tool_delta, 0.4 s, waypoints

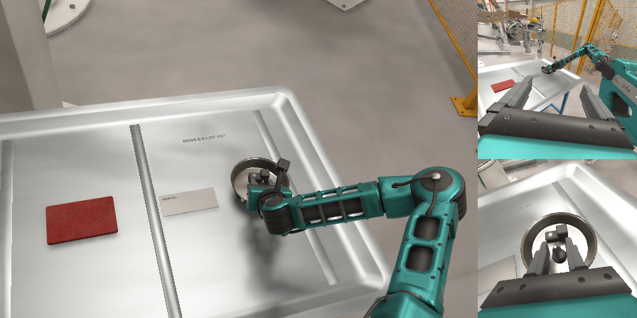R 170 841 637, -4 60 80, 100 0 5, 33. L -119 554 29, 51 13 85, 86 3 -51, 94. Camera 890, 10 76 65, 99 -13 0

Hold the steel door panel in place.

R524493449504492493510 L500500500
